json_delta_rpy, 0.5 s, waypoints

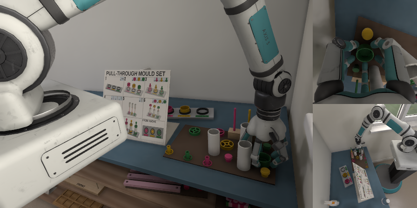R 552 -230 31, 0 0 -100, 37 93 0, 58, tips 0 -37 146, 35 -11 147, 22 30 147, -22 30 147, -35 -11 146. Base. Camera -2 -375 495, 61 67 -42, 68 -72 -13

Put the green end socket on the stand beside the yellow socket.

{"arm": {"position": {"x": -0.3, "y": 0.4, "z": -0.4}, "grip": 0.28, "thumb": {"thumb_x": 0.0, "thumb_y": 6.6, "thumb_z": 0.0}, "index": {"index_x": -5.0, "index_y": 1.0, "index_z": 0.0}, "middle": {"middle_x": -3.8, "middle_y": -5.9, "middle_z": 0.0}, "ring": {"ring_x": 3.0, "ring_y": -4.0, "ring_z": 0.0}, "little": {"little_x": 6.5, "little_y": 1.5, "little_z": 0.0}}}
